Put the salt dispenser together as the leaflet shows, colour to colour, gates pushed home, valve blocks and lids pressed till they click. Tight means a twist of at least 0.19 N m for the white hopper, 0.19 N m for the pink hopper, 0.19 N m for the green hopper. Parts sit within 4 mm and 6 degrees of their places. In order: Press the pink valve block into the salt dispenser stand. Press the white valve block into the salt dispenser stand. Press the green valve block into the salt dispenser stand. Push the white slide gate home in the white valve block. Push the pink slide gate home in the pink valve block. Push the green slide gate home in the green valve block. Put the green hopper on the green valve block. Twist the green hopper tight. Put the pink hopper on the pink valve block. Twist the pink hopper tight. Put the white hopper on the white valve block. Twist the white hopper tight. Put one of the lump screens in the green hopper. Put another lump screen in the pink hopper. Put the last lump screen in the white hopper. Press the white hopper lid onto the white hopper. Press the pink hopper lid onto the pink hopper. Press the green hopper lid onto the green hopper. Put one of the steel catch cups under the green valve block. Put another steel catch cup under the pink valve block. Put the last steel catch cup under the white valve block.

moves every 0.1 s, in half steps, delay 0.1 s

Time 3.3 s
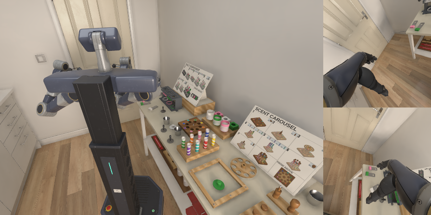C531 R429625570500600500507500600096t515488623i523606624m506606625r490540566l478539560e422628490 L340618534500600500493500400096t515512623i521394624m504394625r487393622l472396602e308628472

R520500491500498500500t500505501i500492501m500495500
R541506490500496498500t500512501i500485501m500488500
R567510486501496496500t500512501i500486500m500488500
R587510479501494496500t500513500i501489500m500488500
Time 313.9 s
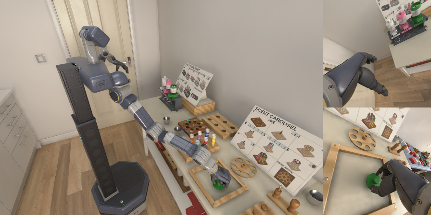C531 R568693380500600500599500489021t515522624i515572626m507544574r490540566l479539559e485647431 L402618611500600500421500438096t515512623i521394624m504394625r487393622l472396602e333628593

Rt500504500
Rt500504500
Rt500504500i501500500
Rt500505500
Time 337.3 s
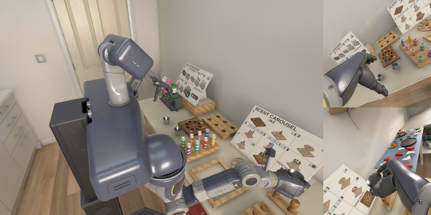C531 R624645357570542557563500423032t515514624i515578626m506545563r490543556l478542550e503666349 L495618486500600500409500458096t515512623i521394624m504394625r487393622l472396602e423628486

B495553500
B494555500
B494557500
B494560500
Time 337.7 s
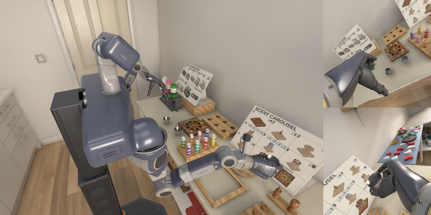C531 R612645378570542557563500423032t515514624i515578626m506545563r490543556l478542550e490666370 L482618507500600500409500458096t515512623i521394624m504394625r487393622l472396602e410628508

B494562500
L498500500 B493563499
B493564499
B493565500
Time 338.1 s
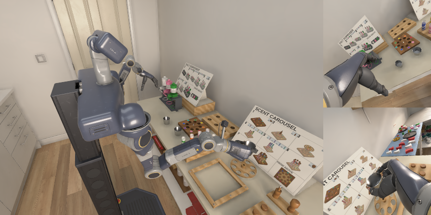C531 R597645402570542557563500422032t515514624i515578626m506545563r490543556l478542550e476666394 L468618531500600500409500458096t515512623i521394624m504394625r487393622l472396602e396628532

B493566500
B493567500
B493568500
B493569500
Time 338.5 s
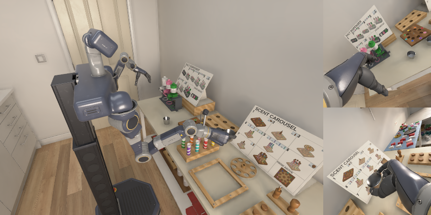C531 R582645428570542557563500422032t515514624i515578626m506545563r490543556l478542550e460666420 L453618556500600500409500458096t515512623i521394624m504394625r487393622l472396602e380628558

B493569499
B493569499
B493569500
B492569500
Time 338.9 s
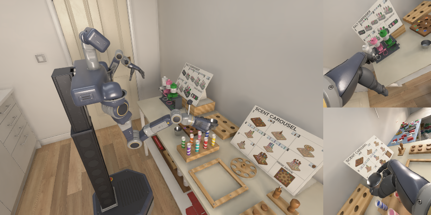C531 R566645454570542557563500422032t515514624i515578626m506545563r490543556l478542550e445666447 L437618583500600500409500458096t515512623i521394624m504394625r487393622l472396602e365628585

B492568500
B493567500
B493567500
B493566499
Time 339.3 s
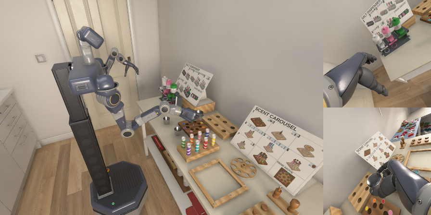C531 R550645481570542557563500422032t515514624i515578626m506545563r490543556l478542550e429666473 L421618610500600500409500458096t515512623i521394624m504394625r487393622l472396602e349628611

B494564499
B494563500
B493561500
B493559500
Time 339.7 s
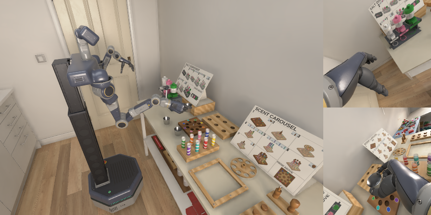C531 R536645505570542557563500422032t515514624i515578626m506545563r490543556l478542550e414666497 L407618634500600500409500458096t515512623i521394624m504394625r487393622l472396602e335628635

B494557500
B495556500
B495553499
B495551499
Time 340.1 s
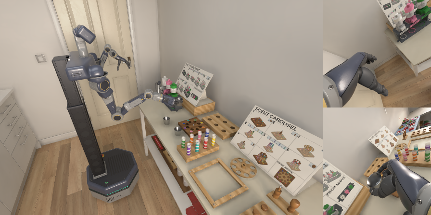C531 R523645527570542557563500422032t515514624i515578626m506545563r490543556l478542550e402666519 L394618656500600500409500458096t515512623i521394624m504394625r487393622l472396602e323628657

B495548500
B495545500
B495543500
B495540500
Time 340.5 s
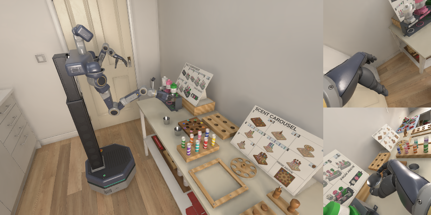C531 R512645545571542557563500422032t515514624i515578626m506545563r490543556l478542550e391666537 L384618675500600500409500459096t515512623i521394624m504394625r487393622l472396602e312628675

B496536500
B497533500
B497530500
B497527500
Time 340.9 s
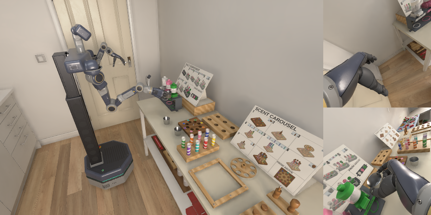C531 R504645559571542557563500422032t515514624i515578626m506545563r490543556l478542550e384666550 L376618688500600500409500459096t515512623i521394624m504394625r487393622l472396602e304628688

B498524500
B498520500
B498516500
B498513500
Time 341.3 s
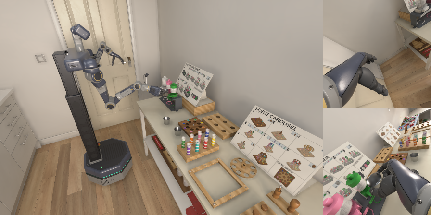C531 R499645568571542557563500422032t515514624i515578626m506545563r490543556l478542550e379666558 L370618697500600500409500459096t515512623i521394624m504394625r487393622l472396602e300628696

B499509500
B500505500
hold
hold
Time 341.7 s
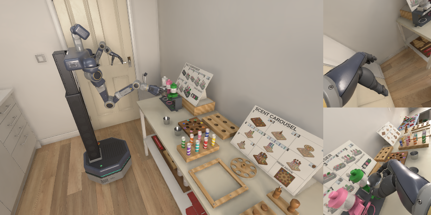C531 R497645571571542557563500422032t515514624i515578626m506545563r490543556l478542550e378666560 L369618700500600500409500459096t515512623i521394624m504394625r487393622l472396602e298628698

hold
hold
hold
hold
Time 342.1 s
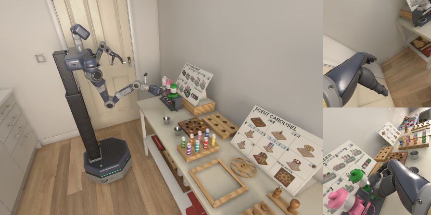C531 R498645570571542557563500422032t515514624i515578626m506545563r490543556l478542550e378666560 L369618700500600500409500459096t515512623i521394624m504394625r487393622l472396602e298628698

hold
hold
R494514499500504500500
R489532505500510500500
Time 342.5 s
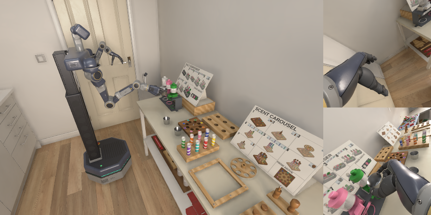C531 R497646571571543556562500421032t515514624i515578626m506545563r490543556l478542550e377666559 L369618700500600500409500459096t515512623i521394624m504394625r487393622l472396602e298628698

R484556510500520500500
R479574513500526500500
R475584516500528500500
R475590514502530500500
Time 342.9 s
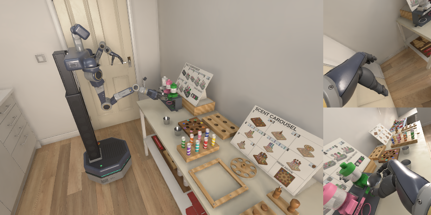C531 R493662573580543542547500412032t515514624i515578626m506545563r490543556l478542550e369668555 L369618700500600500409500459096t515512623i521394624m504394625r487393622l472396602e298628698

R477590516502532500500
R483584516502530500500
R506564517500524500500
R529542516500516500500
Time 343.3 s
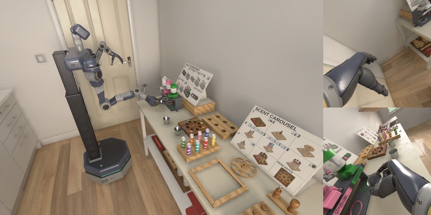C531 R491680577587542525527500404032t515514624i515578626m506545563r490543556l478542550e369667558 L369618700500600500409500459096t515512623i521394624m504394625r487393622l472396602e298628698

R536520512
R532506507
R519500502
hold
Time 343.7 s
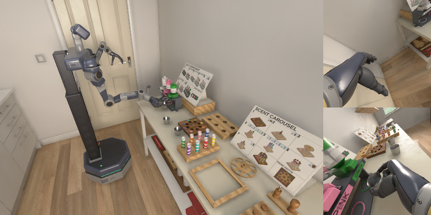C531 R498683579588542522524500403032t515514624i515578626m506545563r490543556l478542550e374664566 L369618700500600500409500459096t515512623i521394624m504394625r487393622l472396602e298628698

hold
hold
hold
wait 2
R499500496
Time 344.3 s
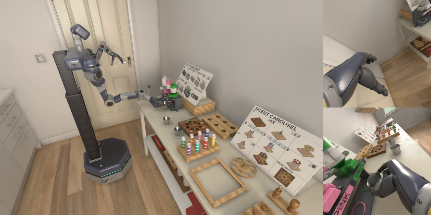C531 R498683579588543522524500403032t515514624i515578626m506545563r490543556l478542550e374664566 L369618700500600500409500459096t515512623i521394624m504394625r487393622l472396602e298628698

hold
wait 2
R513500501
R526502504
R536502506502500500500
